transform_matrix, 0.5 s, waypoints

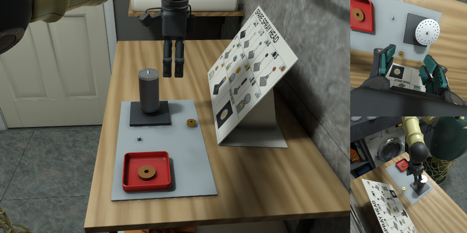R 709 209 191, 0 1 -100, 9 100 1, 70. Camera 644 -502 540, 8 80 -59, 100 -9 2
matrix: -0.996 0.088 -0.004 0.709 0.088 0.996 0.014 0.209 0.006 0.014 -1.000 0.191; gripper: 0.070

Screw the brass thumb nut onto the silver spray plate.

matrix: -0.616 -0.788 0.003 0.762 -0.788 0.616 0.010 0.183 -0.010 0.004 -1.000 0.119
